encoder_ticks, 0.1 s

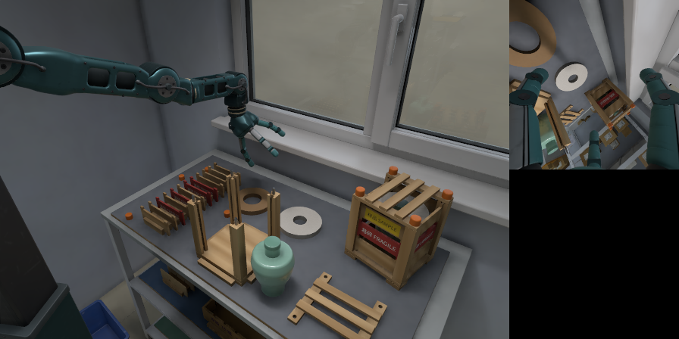R joints 35 61 22 -3 -84 58, 535 -432 236, -6 -67 -74, -2 -74 67, 148, tips 0 -84 153, 73 42 153, -73 42 153. Torso joints 819. Base. Camera -435 -560 775, 83 15 -53, 16 -99 -4
2447,2744,2300,2015,1098,2713,148,0,-84,153,73,42,153,-73,42,153,819,0,0,2048

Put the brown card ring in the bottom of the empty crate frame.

2461,2698,2364,2055,1162,2924,148,0,-84,153,73,42,153,-73,42,153,819,0,0,2048
